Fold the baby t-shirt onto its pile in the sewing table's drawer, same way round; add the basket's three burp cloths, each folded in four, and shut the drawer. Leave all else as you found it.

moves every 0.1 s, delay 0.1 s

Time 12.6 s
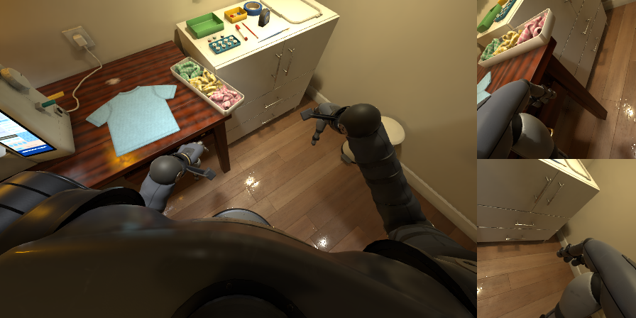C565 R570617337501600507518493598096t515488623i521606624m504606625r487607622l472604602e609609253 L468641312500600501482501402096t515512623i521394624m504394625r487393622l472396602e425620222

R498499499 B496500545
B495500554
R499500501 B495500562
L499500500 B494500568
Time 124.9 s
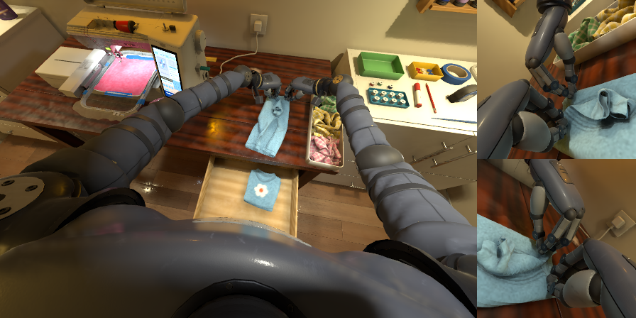C565 R561640393478596520430471565000t515544624i521555625m504550625r487551621l473553609e591593292 L543639396525594523411532467000t515459623i522449626m504451625r487449622l472447609e455586323

R500507500 L500507500
R499508500t501509497i499495498m500496498r500496500l500496500 L500508500
R500507500t503523490i499487495m500493497 L500507500t502485494i498513495m500505498r500504500l500504500
R500504500t505534481i498480491m501489494 L500505500t504472487i497520491m500508496
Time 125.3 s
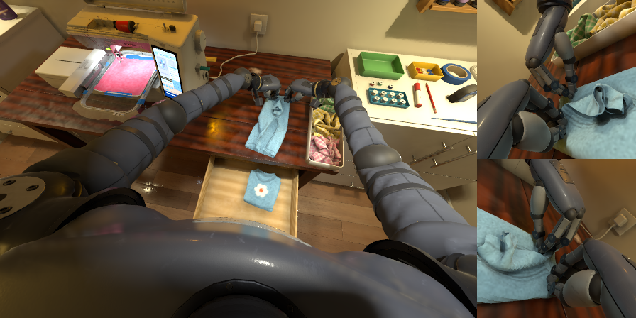C565 R561643393478596520430471565000t515545623i521554625m504549625r487549621l472551609e590593293 L543642396525594523411532467000t515458623i522449626m504451625r487449622l472447609e456588322

Rt505533481 Lt505466482i496523489m501510495
hold
hold
hold
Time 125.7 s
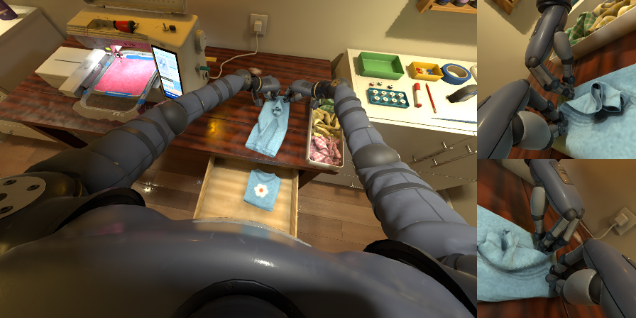C565 R561643394478596520430471565000t516551622i523555626m505548625r487547621l473549609e589593293 L543643396525594523411532467000t516455623i522451625m508451625r487453622l472451609e457588322

L498499500
L497499501
L495500502
L493501502
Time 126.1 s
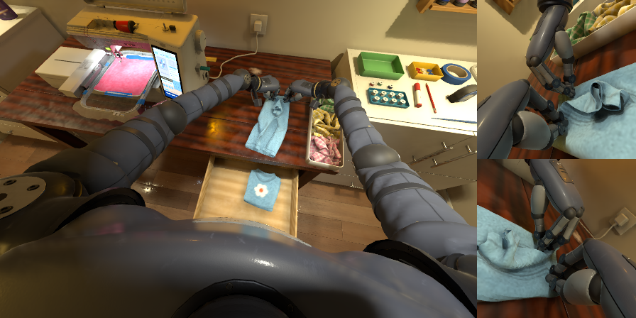C565 R561643394478596520430471565000t516551622i523555626m505548625r487547621l473549609e589593293 L542642396525594523411532467000t515455623i523451625m508451625r487453622l472451609e456588322

L491501503
L490500503
L489500504
L489500504e493498501
